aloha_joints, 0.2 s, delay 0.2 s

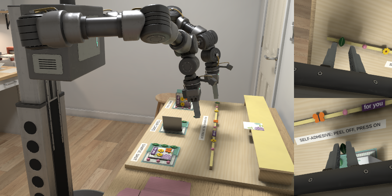R joints 96 -8 -116 72 -64 1 -7, 587 18 73, 21 -1 -98, -4 -100 0, 15. L joints 98 27 -125 71 -53 9 -46, 669 312 73, 20 -1 -98, -6 -100 0, 28. Torso joints 730. Base. Camera 603 -1050 474, -20 93 -30, 98 21 0
[1.713, 0.474, -2.190, 1.243, -0.928, 0.151, -0.797, 0.25, 1.668, -0.135, -2.028, 1.253, -1.125, 0.024, -0.116, 0.13, 0.730, 0.000, 0.000, 0.000]

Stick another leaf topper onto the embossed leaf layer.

[1.713, 0.478, -2.193, 1.232, -0.922, 0.151, -0.808, 0.25, 1.668, -0.136, -2.029, 1.251, -1.125, 0.026, -0.118, 0.06, 0.730, 0.000, 0.000, 0.000]
